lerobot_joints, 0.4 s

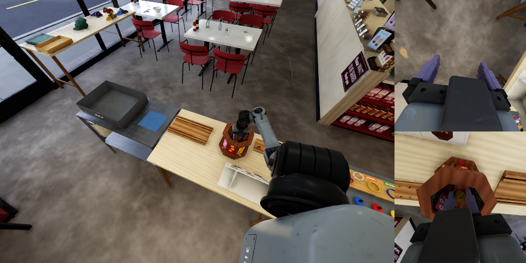R joints -13 29 62 64 -76 -65 -96, 167 -681 211, 0 -1 -100, 95 31 0, 27. L joints -27 15 -20 135 -4 -95 29, 277 169 336, 18 0 -98, 0 -100 0, 94. Torso joints 744. Base. Head -66 55. Camera 190 -66 1067, 24 -52 -82, -91 -41 0
{"right_j1.pos": -12.6, "right_j2.pos": 29.3, "right_j3.pos": 61.5, "right_j4.pos": 63.6, "right_j5.pos": -76.4, "right_j6.pos": -64.7, "right_j7.pos": -95.7, "right_grip.pos": 28, "left_j1.pos": -26.6, "left_j2.pos": 15.5, "left_j3.pos": -19.9, "left_j4.pos": 135.2, "left_j5.pos": -4.2, "left_j6.pos": -95.5, "left_j7.pos": 29.2, "left_grip.pos": 100, "t1.pos": 744.2, "forward.pos": 0.0, "left.pos": 0.0, "turn_left.pos": 0.0, "pan.pos": -65.9, "tilt.pos": 54.9}

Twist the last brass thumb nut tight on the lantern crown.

{"right_j1.pos": -11.3, "right_j2.pos": 28.2, "right_j3.pos": 63.5, "right_j4.pos": 63.8, "right_j5.pos": -76.1, "right_j6.pos": -67.1, "right_j7.pos": -91.0, "right_grip.pos": 0, "left_j1.pos": -26.6, "left_j2.pos": 15.5, "left_j3.pos": -19.9, "left_j4.pos": 135.2, "left_j5.pos": -4.2, "left_j6.pos": -95.5, "left_j7.pos": 29.2, "left_grip.pos": 100, "t1.pos": 743.8, "forward.pos": 0.1, "left.pos": 0.0, "turn_left.pos": 0.0, "pan.pos": -65.8, "tilt.pos": 54.9}
